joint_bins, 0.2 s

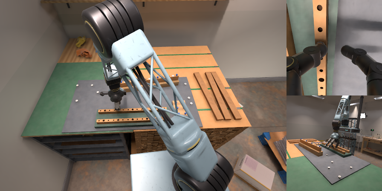R joints -39 44 -11 111 18 27 18, 585 310 93, -2 1 -100, 100 -6 -2, 24, tips 0 -25 177, 30 125 157, 0 23 178, -30 125 157. Torso joints 727. Camera 14 196 938, 60 -7 -80, -11 -99 0

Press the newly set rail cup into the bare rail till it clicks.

126 125 126 125 126 135 131 43 128 128 128 128 128 128 128 128 128 128 128 128 128
